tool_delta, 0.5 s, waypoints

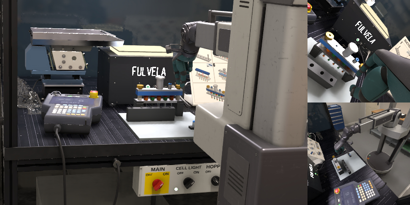R 118 359 1816, 10 99 8, -28 -5 96, 10, tips 15 28 122, 15 68 123, 6 36 87, -9 32 78, -18 32 70. Base. Camera 509, 1 23 97, 100 -6 0

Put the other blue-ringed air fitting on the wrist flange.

R487387575506483499501t500500500i501500500m500500500r500500500l500500500 B500500500
